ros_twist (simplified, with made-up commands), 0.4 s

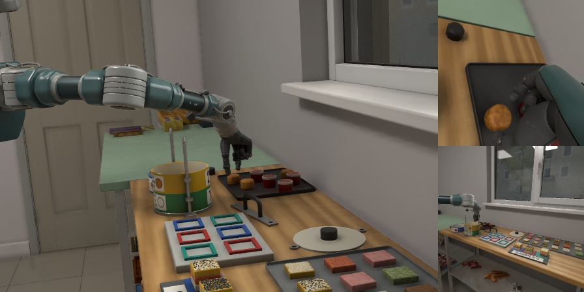R 533 -474 893, -1 4 -100, 98 22 0, 30, tips 15 15 124, 15 78 126, 6 43 74, -10 40 66, -21 39 60. Base. Camera -713 -1540 1272, 73 66 -18, 66 -75 -7

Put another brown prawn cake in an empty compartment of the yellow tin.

twist: {linear: {x: -0.001, y: 0.001, z: -0.043}, angular: {x: 0.00, y: 0.00, z: 0.00}}
gripper: {position: 0.022}
thumb: {thumb_x: 0.000, thumb_y: 0.004, thumb_z: 0.000}
index: {index_x: 0.001, index_y: -0.007, index_z: -0.001}
middle: {middle_x: 0.000, middle_y: 0.000, middle_z: -0.003}
ring: {ring_x: 0.000, ring_y: 0.000, ring_z: -0.003}
little: {little_x: 0.000, little_y: 0.000, little_z: -0.003}
cmd_vel: {linear: {x: 0.000, y: 0.000}, angular: {z: 0.000}}
